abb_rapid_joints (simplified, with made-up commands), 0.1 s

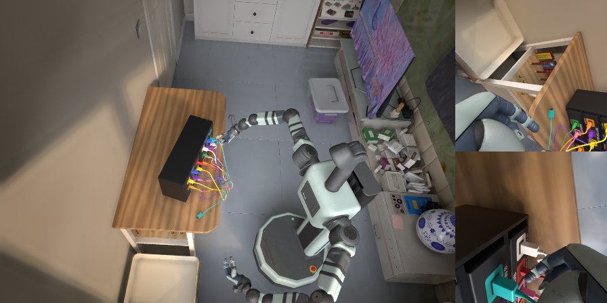R joints 110 107 48 85 19 -19 66, 430 -599 110, 99 17 -1, 0 -5 -100, 19, tips 13 18 105, 13 61 105, 6 37 62, -9 33 55. L joints 100 49 40 86 -22 -34 54, 557 135 187, -1 -98 18, -49 16 85, 15, tips 12 -20 105, 13 -59 106, 6 -37 62, -8 -34 55. Torso joints 714. Base. Camera 734 459 1658, -19 -52 -83, -96 26 5
T_ROB_R: MoveAbsJ [110.4,106.5,47.9,84.9,19.0,-19.2,65.8], v10, fine, tool0;
T_ROB_R: g_MoveTo 19.0;
T_ROB_R: Set_thumb [12.9,17.5,104.6];
T_ROB_R: Set_index [12.8,61.5,105.3];
T_ROB_R: Set_middle [5.6,36.7,61.8];
T_ROB_R: Set_ring [-8.5,33.5,55.5];
T_ROB_L: MoveAbsJ [100.0,48.7,40.0,86.3,-21.7,-34.4,54.2], v10, fine, tool0;
T_ROB_L: g_MoveTo 15.3;
T_ROB_L: Set_thumb [12.1,-19.9,104.8];
T_ROB_L: Set_index [13.1,-58.9,105.8];
T_ROB_L: Set_middle [5.7,-36.7,62.1];
T_ROB_L: Set_ring [-8.5,-33.7,55.4];
Set_torso [714.0];
Set_base [0.0,0.0,0.0];

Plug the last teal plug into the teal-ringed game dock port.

T_ROB_R: MoveAbsJ [110.4,106.5,47.8,84.8,19.0,-19.2,65.8], v10, fine, tool0;
T_ROB_R: g_MoveTo 19.4;
T_ROB_R: Set_thumb [12.6,17.1,104.7];
T_ROB_R: Set_index [13.0,61.6,104.9];
T_ROB_R: Set_middle [5.6,36.7,61.9];
T_ROB_R: Set_ring [-8.6,33.7,55.0];
T_ROB_L: g_MoveTo 15.5;
T_ROB_L: Set_thumb [12.0,-20.0,104.8];
T_ROB_L: Set_middle [5.7,-36.8,62.7];
T_ROB_L: Set_ring [-8.5,-33.7,55.5];
Set_base [-0.1,0.0,0.0];
